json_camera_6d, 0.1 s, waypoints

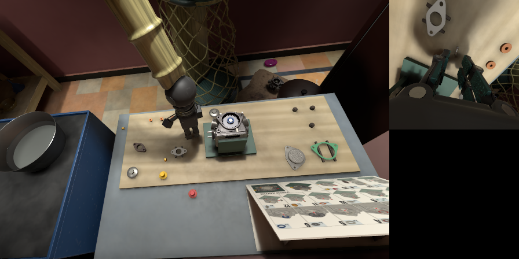R -13 4 702, 11 47 88, -25 -84 48, 28. Camera 670, -10 -47 -87
{"arm": {"position": [-0.013, 0.004, 0.702], "rotation": [-0.961, 0.274, -0.029, -0.254, -0.838, 0.483], "gripper": 0.028}}

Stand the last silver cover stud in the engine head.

{"arm": {"position": [-0.013, 0.005, 0.704], "rotation": [-0.969, 0.246, -0.012, -0.221, -0.847, 0.483], "gripper": 0.028}}
